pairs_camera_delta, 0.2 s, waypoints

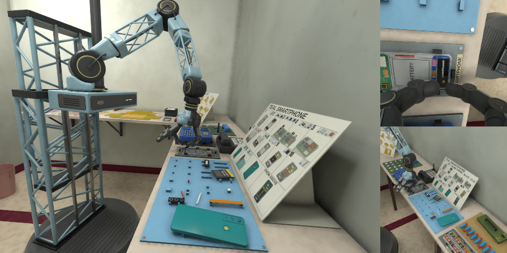R -28 90 867, -17 96 23, -98 -18 -1, 8, tips 0 -18 162, 30 125 157, 0 13 160, -30 124 157. Camera 314, 6 -97 -22

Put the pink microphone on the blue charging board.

position x=+5 y=-2 z=-47 rotation rx=+0.1 ry=+0.1 rz=-0.5 grip=-2 thumb thumb_x=+0 thumb_y=+3 thumb_z=-4 index index_x=+0 index_y=+0 index_z=+0 middle middle_x=+0 middle_y=+0 middle_z=+0 ring ring_x=+0 ring_y=+0 ring_z=+0
